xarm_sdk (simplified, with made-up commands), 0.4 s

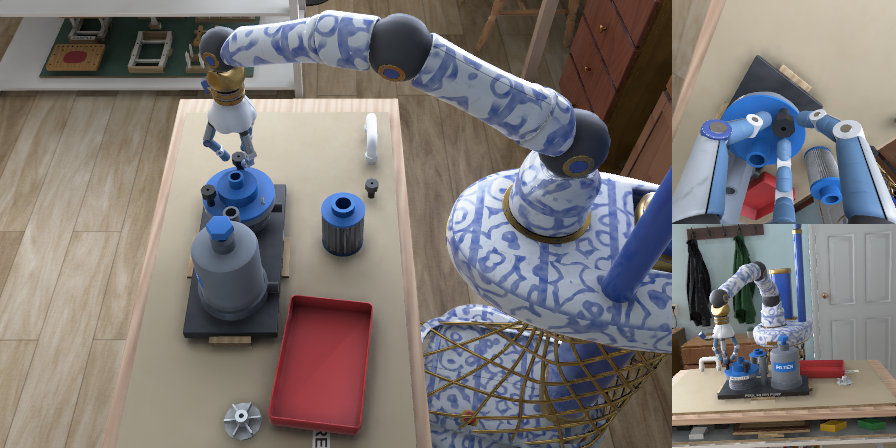R 664 -17 961, 1 0 -100, -94 -34 -1, 34, tips 0 -25 146, 22 12 147, -22 13 146. Base. Camera 268 817 1874, 14 -60 -78, -97 -23 0
arm.set_servo_cartesian([664.3, -17.3, 961.3, -179.6, 0.1, -69.9])
arm.set_gripper_position(203)
arm.move_thumb(0.0, -25.0, 146.3)
arm.move_index(21.6, 12.3, 146.6)
arm.move_middle(-21.7, 12.6, 146.2)
base.move(0.0, 0.0, 0.0)

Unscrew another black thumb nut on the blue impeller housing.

arm.set_servo_cartesian([663.8, -17.8, 960.1, -180.1, 0.2, -103.1])
arm.set_gripper_position(208)
arm.move_thumb(0.0, -25.1, 146.3)
arm.move_index(22.0, 12.4, 146.7)
arm.move_middle(-21.9, 13.1, 146.7)
base.move(-0.1, 0.0, 0.0)
